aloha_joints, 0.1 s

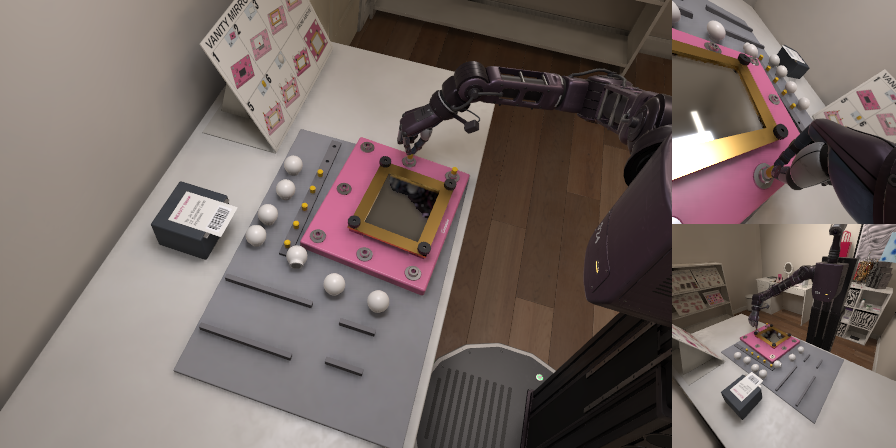R joints 2 58 -7 106 -117 58 170, 441 -321 72, 0 -1 -100, 90 43 -1, 0, tips 13 34 104, 14 43 105, 6 36 62, -8 34 54, -18 33 49. Torso joints 700. Base. Camera 374 517 943, 15 -55 -82, -95 -32 4
[0.028, 1.012, -0.114, 1.842, -2.034, 1.014, 2.965, 0.00, 0.013, 0.034, 0.104, 0.014, 0.043, 0.105, 0.006, 0.036, 0.062, -0.008, 0.034, 0.054, -0.018, 0.033, 0.049, 0.700, 0.000, 0.000, 0.000]

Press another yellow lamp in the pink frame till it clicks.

[0.027, 0.993, -0.129, 1.810, -2.040, 0.997, 2.939, 0.00, 0.015, 0.049, 0.098, 0.017, 0.027, 0.098, 0.006, 0.036, 0.059, -0.008, 0.033, 0.052, -0.018, 0.033, 0.047, 0.700, 0.000, 0.000, 0.000]
